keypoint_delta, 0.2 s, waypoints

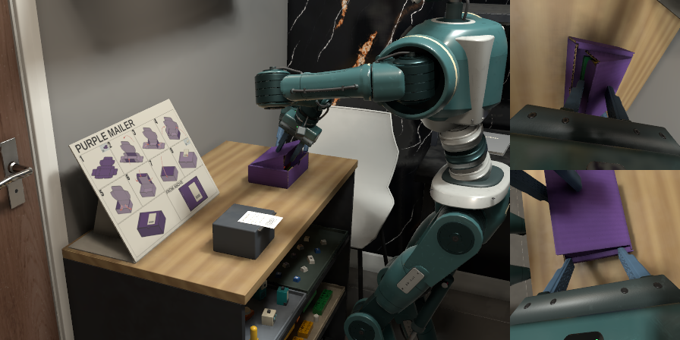R 113 643 1806, -23 85 -48, -91 -2 40, 81. L 89 621 1686, -40 88 26, -81 -47 36, 39. Base. Camera 1489, 0 37 93, 100 1 0

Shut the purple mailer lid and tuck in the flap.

R501509498504503503495499504 L502501499517516493514503495 B500500500
